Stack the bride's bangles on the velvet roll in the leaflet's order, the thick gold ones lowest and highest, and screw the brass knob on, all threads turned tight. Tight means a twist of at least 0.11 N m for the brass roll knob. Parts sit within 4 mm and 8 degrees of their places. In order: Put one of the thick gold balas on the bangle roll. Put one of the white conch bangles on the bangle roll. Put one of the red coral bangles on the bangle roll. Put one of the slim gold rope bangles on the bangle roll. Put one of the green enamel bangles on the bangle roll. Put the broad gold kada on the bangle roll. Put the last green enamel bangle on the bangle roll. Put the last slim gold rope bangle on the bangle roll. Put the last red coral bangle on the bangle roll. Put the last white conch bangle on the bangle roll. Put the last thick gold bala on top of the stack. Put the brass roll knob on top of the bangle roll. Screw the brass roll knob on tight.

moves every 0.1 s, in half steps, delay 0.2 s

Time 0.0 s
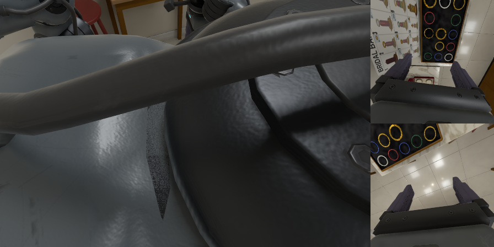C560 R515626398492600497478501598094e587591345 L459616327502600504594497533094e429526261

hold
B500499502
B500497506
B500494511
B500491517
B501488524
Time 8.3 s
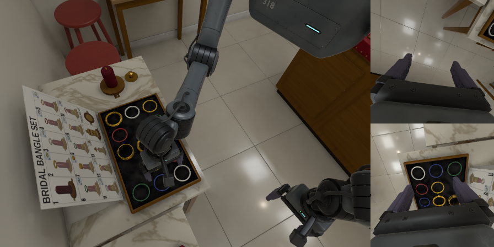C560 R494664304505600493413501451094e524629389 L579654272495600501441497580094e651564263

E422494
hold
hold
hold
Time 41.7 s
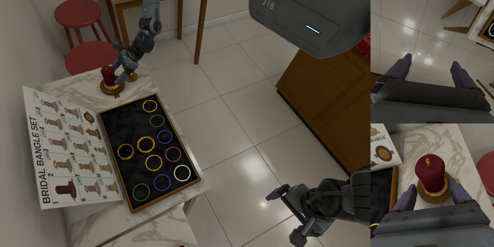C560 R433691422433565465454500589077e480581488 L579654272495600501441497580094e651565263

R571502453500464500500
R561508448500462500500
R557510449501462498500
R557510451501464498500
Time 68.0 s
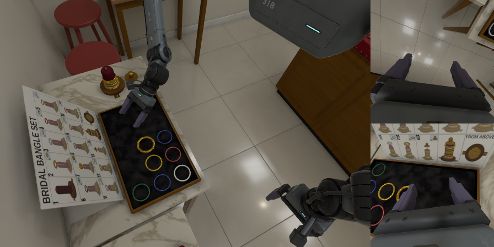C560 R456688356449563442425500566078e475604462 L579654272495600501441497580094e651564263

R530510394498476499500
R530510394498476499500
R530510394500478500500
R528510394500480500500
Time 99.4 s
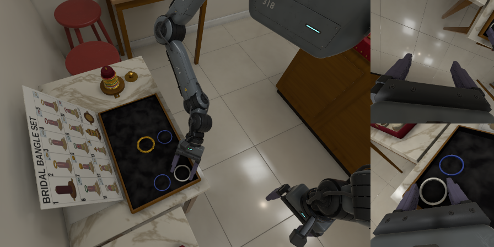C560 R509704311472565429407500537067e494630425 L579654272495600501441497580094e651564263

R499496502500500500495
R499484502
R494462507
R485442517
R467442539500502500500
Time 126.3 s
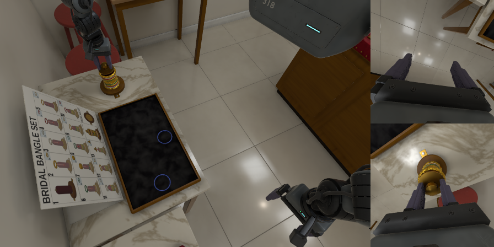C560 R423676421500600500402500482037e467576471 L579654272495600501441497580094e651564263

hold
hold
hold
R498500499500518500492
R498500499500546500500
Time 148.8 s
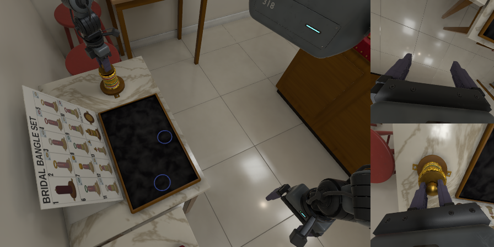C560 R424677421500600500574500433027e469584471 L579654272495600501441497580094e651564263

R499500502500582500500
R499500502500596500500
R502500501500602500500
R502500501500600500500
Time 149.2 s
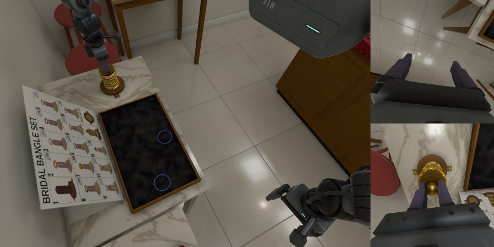C560 R423677421500600500536500407028e470584472 L579654272495600501441497580094e651564263

R500500500500590500500
R500500500500574500500
R500500500500544500500
R500500500500516500500
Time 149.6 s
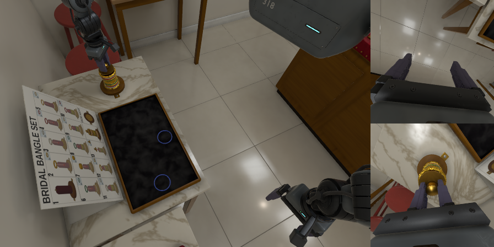C560 R423677421500600500468500405028e470586472 L579654272495600501441497580094e651564263

hold
hold
R500500500500500500517
hold
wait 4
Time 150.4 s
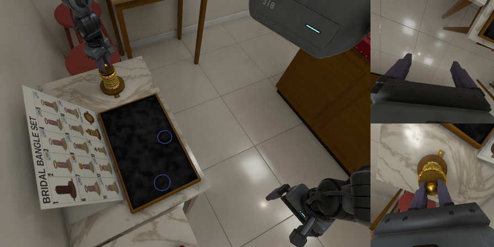C560 R423677421500600500456500410027e470586472 L579654272495600501441497580094e651564263

hold
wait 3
R500500500500500500493
hold
hold
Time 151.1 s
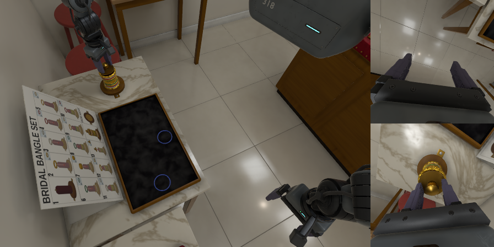C560 R423677421500600500456500410044e470586472 L579654272495600501441497580094e651564263

hold
hold
hold
R500500500500484500500
R500500500500454500500
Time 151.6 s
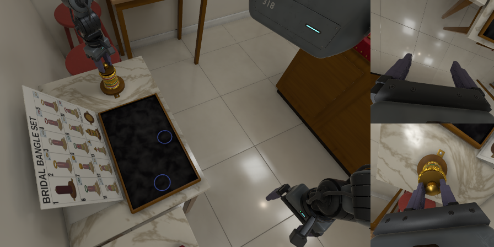C560 R423677421500600500456500410037e470586472 L579654272495600501441497580094e651564263

R500500500500426500500
R500500500500406500500
R501500498500396500500
R500500500500392500500
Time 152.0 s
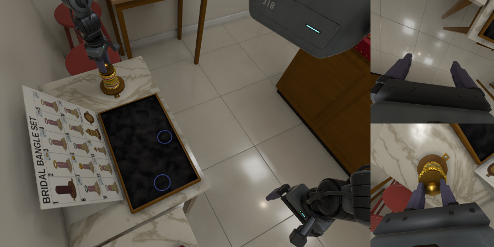C560 R423677421500600500505500400037e470585472 L579654272495600501441497580094e651564263

R500500500500392500500
R500500500500392500500
R500500500500394500500
R500500500500394500500e494486498
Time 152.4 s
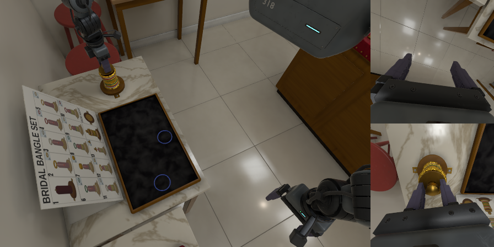C560 R424677421500600500582500443037e469584472 L579654272495600501441497580094e651564263

R500498500500394500500
R498498501500392500500
R500500500500392500500
R500502500500394500500
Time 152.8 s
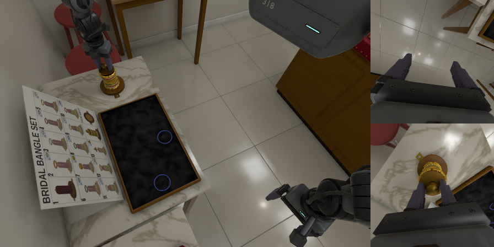C560 R423677421500600500599500510037e469581472 L579654272495600501441497580094e651564263

R500500500500402500500
R500500500500414500500
R500500500500438500500
R500500500500472500500
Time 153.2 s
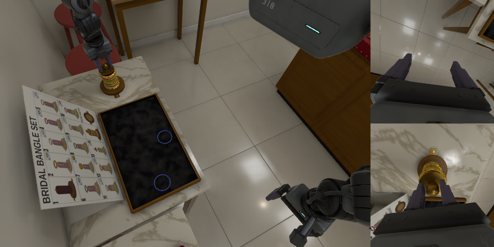C560 R423677421500600500567500574037e468580471 L579654272495600501441497580094e651564263

hold
R500500500500500500500
hold
R500500500500500500479
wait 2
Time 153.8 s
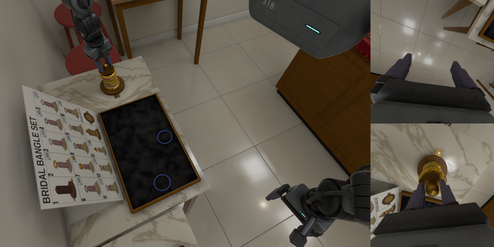C560 R423677421500600500557500582037e468580471 L579654272495600501441497580094e651564263

hold
hold
hold
R500500500500518500500
R500500500500548500500
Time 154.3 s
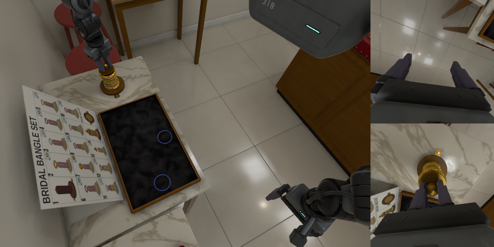C560 R424677421500600500557500582027e468580471 L579654272495600501441497580094e651564263

R500500500500576500500
R500500500500596500500
R500500500500606500500
R498500499500608500500
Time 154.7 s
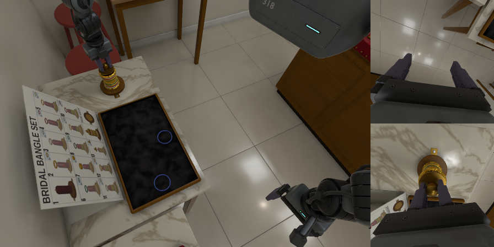C560 R424677421500600500585500553028e469581472 L579654272495600501441497580094e651564263

R498500499500608500500
R499500498500610500500e501502498
R499500498500608500500
R498500499500608500500
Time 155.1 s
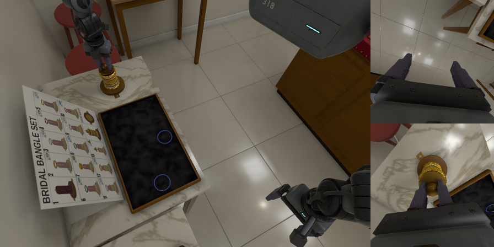C560 R424677421500600500597500475028e469583472 L579654272495600501441497580094e651564263

R498500499500608500500
R498500499500610500500
R498500499500610500500
R500500500500610500500
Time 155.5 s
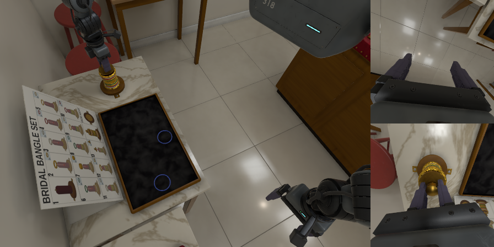C560 R424677421500600500549500413028e470584472 L579654272495600501441497580094e651564263

R500500500500600500500
R502502501500588500500
R500502500500562500500
R500500500500530500500
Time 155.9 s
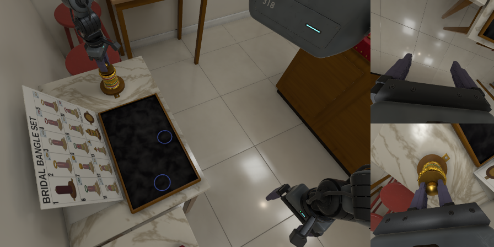C560 R423677421500600500475500403028e470586472 L579654272495600501441497580094e651564263

hold
R500500500500502500500
hold
hold
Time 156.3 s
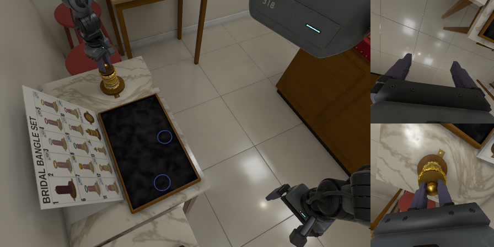C560 R423677421500600500456500410027e471587472 L579654272495600501441497580094e651564263

R500500500500500500517
hold
hold
hold
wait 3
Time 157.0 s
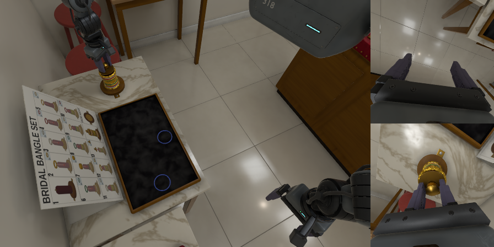C560 R423677421500600500455500410044e471587472 L579654272495600501441497580094e651564263

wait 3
R500500500500500500460
R500500500500500500460
R500500500500500500460
hold
R500500500500500500468
hold
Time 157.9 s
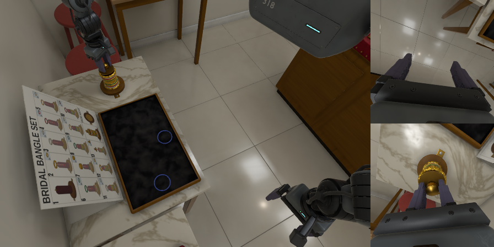C560 R423677421500600500455500410027e471587472 L579654272495600501441497580094e651564263

R500500500500506500500
R500500500500514500500
R500500500500518500500
R500500500500520500500
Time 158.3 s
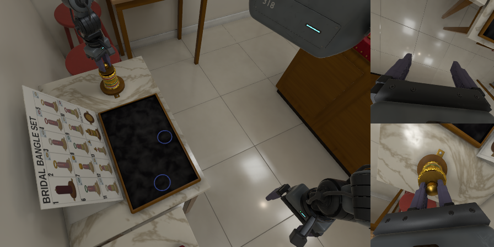C560 R423677421500600500452500412027e471587472 L579654272495600501441497580094e651564263

R500500500500516500500
R500500500500510500500
hold
hold
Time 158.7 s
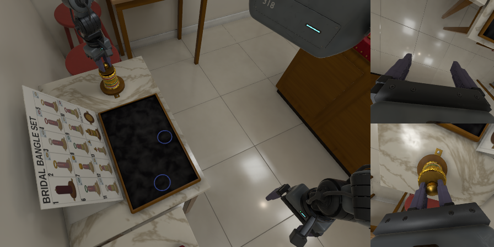C560 R424677421500600500443500418027e471587472 L579654272495600501441497580094e651564263

R500500500500502500517
hold
hold
hold
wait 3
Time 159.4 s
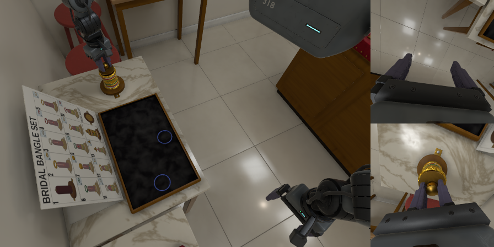C560 R423677421500600500443500418042e471587472 L579654272495600501441497580094e651564263

hold
R500486500500498500540
R500470500501496502540
R500458500502488509536
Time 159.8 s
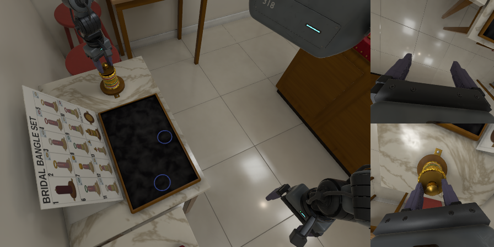C560 R424676421500600500443500418058e471587472 L579654272495600501441497580094e651564263

R504456499502480515500
R512460501504476518500
R520468503503474519500
R526476505503472519500
